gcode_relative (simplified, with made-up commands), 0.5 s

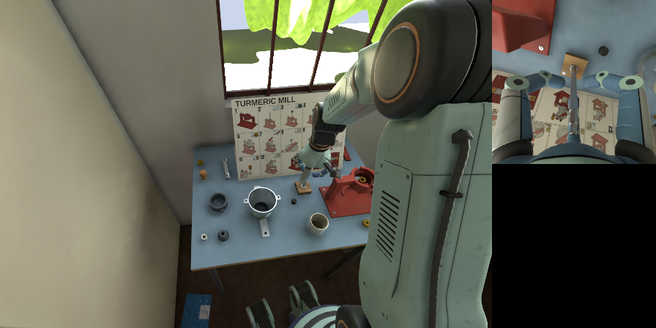R 385 -170 84, 0 0 -100, 42 91 0, 30, tips 0 -23 133, 20 11 133, -20 11 133. Base. Camera 49 183 676, 60 -23 -77, -35 -94 0

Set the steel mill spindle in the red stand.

G91 G1 X0.0 Y0.0 Z0.0 A0.0 B0.0 C0.0 S13.4
M100 (thumb) 0.0 8.3 0.0
M100 (index) -7.2 -4.9 -0.1
M100 (middle) 7.2 -4.9 -0.1
